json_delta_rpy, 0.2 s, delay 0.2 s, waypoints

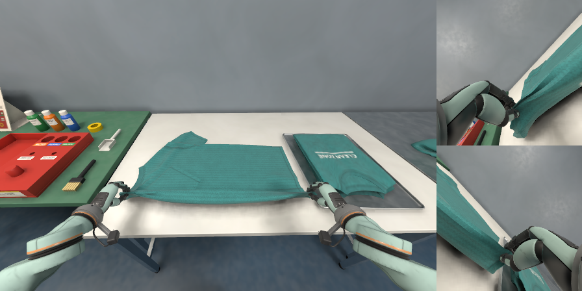R 450 -313 74, 54 0 -84, 84 0 54, 0, tips 15 36 103, 19 46 106, 5 44 104. L 451 309 75, 54 0 -84, -84 0 -54, 0, tips 15 -33 104, 18 -47 105, 5 -46 105. Base. Head 0 30. Camera 182 0 519, 75 0 -66, 0 -100 0

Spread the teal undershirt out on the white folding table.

{"right": {"position": {"x": -28.1, "y": 0.0, "z": -27.4}, "rotation": {"roll": 0.0, "pitch": -3.4, "yaw": 0.0}, "thumb": {"thumb_x": 1.4, "thumb_y": 27.0, "thumb_z": -15.2}, "index": {"index_x": -3.1, "index_y": -20.6, "index_z": -10.4}, "middle": {"middle_x": -1.0, "middle_y": -9.1, "middle_z": -5.1}}, "left": {"position": {"x": -22.4, "y": -0.1, "z": -27.6}, "rotation": {"roll": 0.0, "pitch": -3.6, "yaw": 0.0}, "grip": 0.00, "thumb": {"thumb_x": 1.7, "thumb_y": -28.3, "thumb_z": -15.3}, "index": {"index_x": -2.8, "index_y": 20.5, "index_z": -10.3}, "middle": {"middle_x": -1.0, "middle_y": 10.7, "middle_z": -5.7}}, "base": {"forward": 0.1, "left": 0.0, "turn_left": 0.0}}
